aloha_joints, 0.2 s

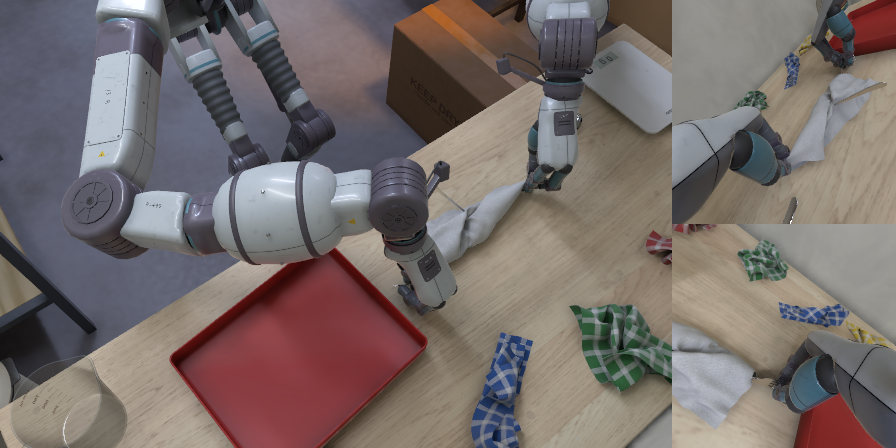R joints 114 38 -69 95 67 -93 50, 809 -127 877, -31 -1 -95, 95 4 -31, 0, tips 29 50 152, 30 66 155, 6 58 151. L joints 107 54 -62 109 69 -70 23, 780 192 889, 0 0 -100, -87 49 0, 0, tips 22 -54 152, 32 -68 157, 7 -54 151. Torso joints 280. Base. Camera 1069 -467 1790, -41 29 -87, 58 82 0
[1.869, 0.942, -1.090, 1.903, 1.208, -1.227, 0.396, 0.00, 0.022, -0.054, 0.152, 0.032, -0.068, 0.157, 0.007, -0.054, 0.151, 1.992, 0.662, -1.196, 1.664, 1.166, -1.615, 0.873, 0.00, 0.029, 0.050, 0.152, 0.030, 0.066, 0.155, 0.006, 0.058, 0.151, 0.280, 0.000, 0.000, 0.000]

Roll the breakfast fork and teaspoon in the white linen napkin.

[1.869, 0.943, -1.089, 1.902, 1.208, -1.228, 0.392, 0.00, 0.025, -0.084, 0.138, 0.028, -0.038, 0.143, 0.007, -0.050, 0.148, 1.992, 0.664, -1.195, 1.664, 1.167, -1.615, 0.869, 0.00, 0.016, 0.076, 0.140, 0.029, 0.038, 0.141, 0.006, 0.056, 0.150, 0.280, 0.000, 0.000, 0.000]
